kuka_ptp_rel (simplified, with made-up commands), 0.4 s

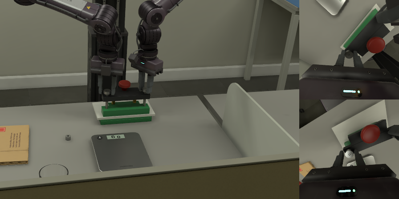R joints 56 30 -85 92 -77 -30 167, 409 -100 127, 0 0 -100, 34 94 0, 33. L joints 85 11 -125 91 -54 -5 -66, 409 40 128, 0 0 -100, -82 -57 0, 25. Torso joints 868. Base. Camera 1963 -413 917, -85 26 -46, 26 96 7

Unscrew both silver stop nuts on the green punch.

R: PTP_REL {A1 0.12, A2 0.01, A3 -0.06, A4 -0.08, A5 0.00, A6 0.25, A7 -0.78}
R: GRIP(0.3)
L: PTP_REL {A1 -0.19, A2 -0.31, A3 0.15, A4 -0.29, A5 -0.46, A6 -0.03, A7 0.76}
L: GRIP(0.0)
